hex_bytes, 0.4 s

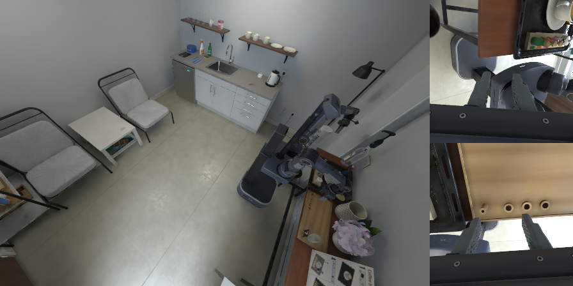R 927 1051 349, 0 100 0, -54 0 -84, 58. L 1310 952 949, -31 82 -48, -45 -57 -69, 31. Base. Camera 2167, 7 79 61, 100 -9 0

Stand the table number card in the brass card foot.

7B8CDC8068147FE819796800800800800800800B8D800800800
